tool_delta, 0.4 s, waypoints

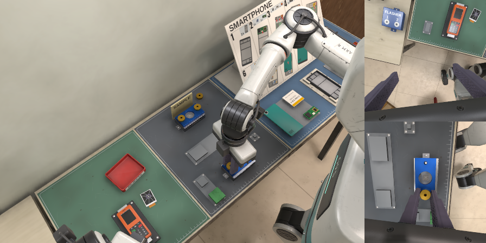R 88 888 439, 0 100 1, 52 0 -85, 24. L -151 708 90, 0 100 0, 48 0 88, 128. Base. Camera 1743, -5 83 56, 100 6 0

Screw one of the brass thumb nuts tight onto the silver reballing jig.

R500500503500500511477 B500500500
